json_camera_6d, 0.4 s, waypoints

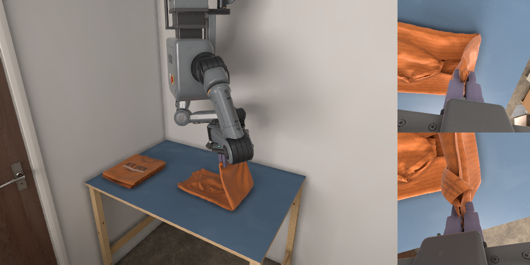R 128 163 1368, 13 95 29, 81 7 -58, 7. L 240 101 1518, 13 95 29, 81 7 -58, 8. Base. Camera 892, -1 -93 -37
{"right": {"position": [0.128, 0.163, 1.368], "rotation": [0.573, -0.310, 0.758, 0.809, 0.070, -0.583], "gripper": 0.007}, "left": {"position": [0.240, 0.101, 1.518], "rotation": [0.575, -0.309, 0.758, 0.808, 0.070, -0.584], "gripper": 0.008}, "base": [0.000, 0.000, 0.000]}

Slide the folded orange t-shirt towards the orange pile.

{"right": {"position": [0.129, 0.163, 1.368], "rotation": [0.573, -0.310, 0.758, 0.809, 0.069, -0.583], "gripper": 0.006}, "left": {"position": [0.241, 0.101, 1.519], "rotation": [0.574, -0.310, 0.758, 0.808, 0.069, -0.585], "gripper": 0.006}, "base": [-0.062, 0.069, 0.000]}
